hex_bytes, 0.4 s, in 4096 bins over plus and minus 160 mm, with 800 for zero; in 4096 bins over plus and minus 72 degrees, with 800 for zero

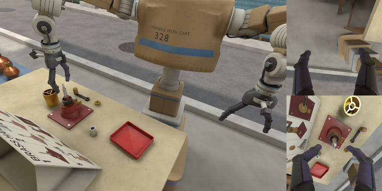R -315 393 559, 0 100 0, 8 0 100, 69, tips 0 -43 146, 0 43 147. L 392 412 396, 0 100 0, -94 0 34, 126, tips 0 75 146, 0 -74 147. Base. Camera 1368, 4 61 79, 100 -6 0

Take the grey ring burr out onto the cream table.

8027FFA3380080080073B800800800800800800800800800800800800000800800800800800800800800800
